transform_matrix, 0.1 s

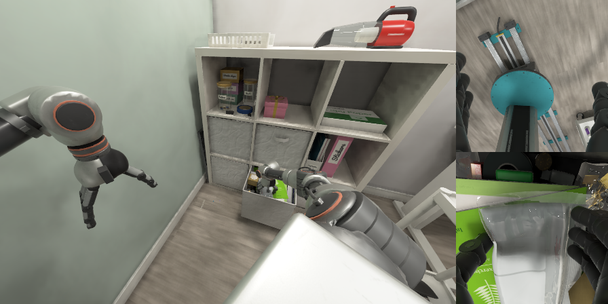R 441 -721 300, 3 -4 -100, 79 62 0, 80, tips 0 -51 145, 23 48 146, 0 47 146, -23 47 147. L 483 -29 814, 0 0 -100, 0 -100 0, 126, tips 0 76 145, 23 -74 147, 0 -74 147, -23 -74 147. Base. Camera 114 -59 1145, 59 -55 -59, -68 -73 0
right matrix: -0.614 0.788 0.031 0.441 0.787 0.615 -0.042 -0.721 -0.053 -0.001 -0.999 0.300; gripper: 0.080; thumb: 0.000 -0.051 0.145; index: 0.023 0.048 0.146; middle: 0.000 0.047 0.146; ring: -0.023 0.047 0.147
left matrix: 1.000 0.000 0.000 0.483 0.000 -1.000 0.000 -0.029 0.000 0.000 -1.000 0.814; gripper: 0.126; thumb: 0.000 0.076 0.145; index: 0.023 -0.074 0.147; middle: 0.000 -0.074 0.147; ring: -0.023 -0.074 0.147
base: 0.000 0.000 0.000

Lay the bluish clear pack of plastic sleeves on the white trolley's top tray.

right matrix: -0.614 0.788 0.030 0.443 0.787 0.615 -0.045 -0.719 -0.054 -0.004 -0.999 0.299; gripper: 0.063; thumb: 0.000 -0.044 0.145; index: 0.023 0.036 0.146; middle: 0.000 0.035 0.147; ring: -0.023 0.035 0.147
left matrix: 1.000 0.000 0.000 0.483 0.000 -1.000 0.000 -0.029 0.000 0.000 -1.000 0.813
